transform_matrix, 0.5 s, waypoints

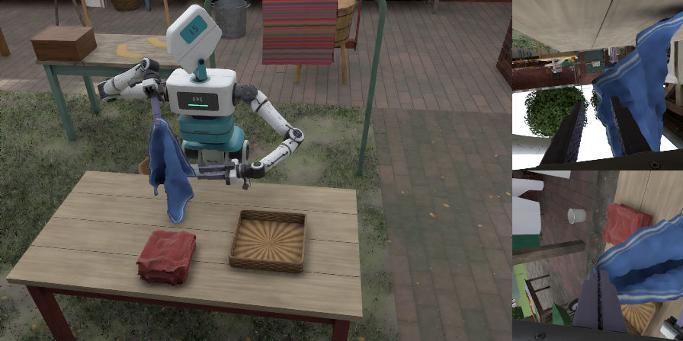R 568 -36 1228, 75 30 -59, -62 0 -79, 2. L 480 83 923, 10 -99 -7, 99 11 -5, 38. Base. Camera 1974 599 2106, -79 -14 -60, -15 99 -3
right matrix: 0.234 -0.619 0.749 0.568 -0.955 -0.004 0.295 -0.036 -0.180 -0.785 -0.593 1.228; gripper: 0.002
left matrix: -0.054 0.993 0.102 0.480 0.068 0.105 -0.992 0.083 -0.996 -0.047 -0.074 0.923; gripper: 0.038
base: 0.000 0.000 0.000

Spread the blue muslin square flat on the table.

right matrix: 0.235 -0.619 0.749 0.568 -0.955 -0.005 0.296 -0.035 -0.180 -0.785 -0.593 1.228; gripper: 0.000
left matrix: -0.056 0.993 0.104 0.486 0.070 0.108 -0.992 0.044 -0.996 -0.048 -0.076 0.921; gripper: 0.035
